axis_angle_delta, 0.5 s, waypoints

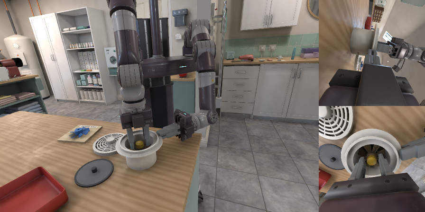R 483 -267 70, 1 0 -100, 2 100 0, 40. L 471 -184 72, 17 -99 -2, 1 -2 100, 4. Base. Camera 940 -335 374, -89 29 -36, 33 94 -7

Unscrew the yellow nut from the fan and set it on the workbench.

right position: 0.0 0.0 0.0; rotation: 0.01 0.00 -1.00 62.2
left position: 0.0 0.1 -0.1; rotation: 0.60 0.74 0.29 0.8; gripper: 0.0
base: 0.0 0.0 0.0
